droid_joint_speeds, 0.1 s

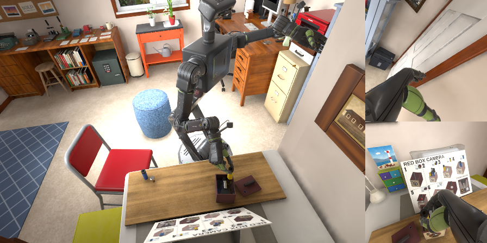R joints -4 16 25 130 -2 -81 78, 422 -444 183, 66 11 -75, 16 -99 0, 8, tips 15 32 124, 16 64 125, 6 45 62, -10 43 56, -22 42 51. L joints 98 46 -65 122 -136 86 -20, 539 125 552, 73 -65 -20, -60 -75 26, 96, tips 15 12 123, 21 -106 124, 4 -106 125, -13 -107 122, -28 -104 102. Torso joints 463. Base. Camera 578 -901 939, -48 53 -69, 79 61 -8

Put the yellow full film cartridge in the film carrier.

[-0.07, -0.07, -0.03, -0.08, -0.07, 0.18, 0.02, 1.00, 0.000, 0.000, 0.000, 0.000, 0.000, 0.000, 0.000, 0.000, 0.000, 0.000, 0.000, 0.000, 0.000, 0.000, 0.000, 0.00, 0.00, 0.00, 0.00, 0.00, 0.00, 0.00, 0.00, 0.000, 0.000, 0.000, 0.000, 0.000, 0.000, 0.000, 0.000, 0.000, 0.000, 0.000, 0.000, 0.000, 0.000, 0.000, 0.000, 0.000, 0.000, 0.00]
